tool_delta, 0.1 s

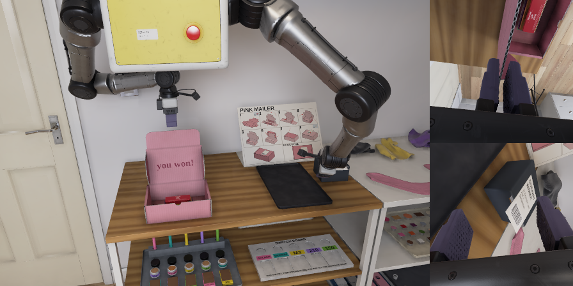R 410 548 1103, 8 58 81, 17 -81 56, 76. L -175 353 1105, 0 100 0, 14 0 -99, 10. Base. Camera 677, -1 37 93, 100 3 0

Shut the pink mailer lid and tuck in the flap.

R453510504486488498500 L500500500500500500490 B500500500
